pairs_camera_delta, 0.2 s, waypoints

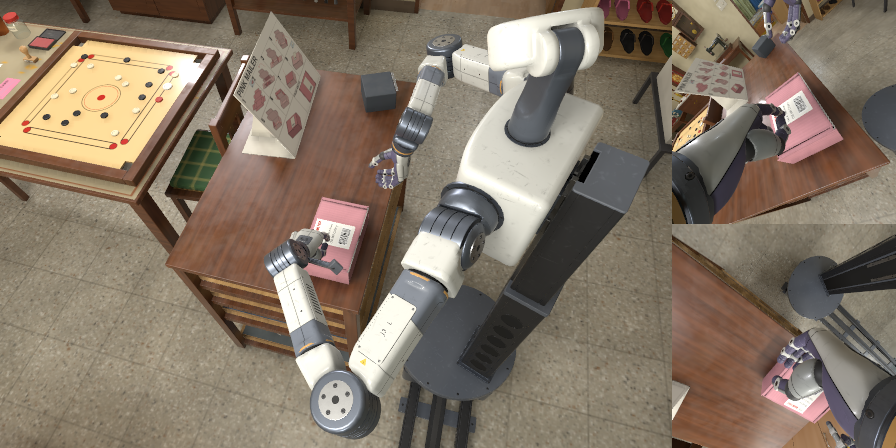R 115 -153 1236, -72 17 68, 64 54 54, 21, tips 15 29 124, 21 65 125, 4 65 125, -12 65 121, -27 67 109. L -51 90 1141, 7 51 86, -24 84 -48, 0, tips 33 -78 95, 29 -110 122, 5 -40 64, -10 -37 59, -22 -38 54. Base. Camera 1965, -7 -54 -84

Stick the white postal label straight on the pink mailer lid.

R: position x=+0 y=+0 z=+0 grip=+1 thumb thumb_x=+0 thumb_y=+0 thumb_z=+0 index index_x=+0 index_y=+0 index_z=+0 middle middle_x=+0 middle_y=+1 middle_z=+0 ring ring_x=+0 ring_y=+0 ring_z=+0 little little_x=+0 little_y=+0 little_z=+0 | L: position x=-38 y=+15 z=-26 rotation rx=+0.9 ry=-0.4 rz=-1.6 thumb thumb_x=+0 thumb_y=+0 thumb_z=+0 index index_x=+0 index_y=+0 index_z=+0 middle middle_x=+0 middle_y=+0 middle_z=+0 ring ring_x=+0 ring_y=+0 ring_z=+0 little little_x=+0 little_y=+0 little_z=+0 | base forward=+0 left=+0 turn_left=+0.0
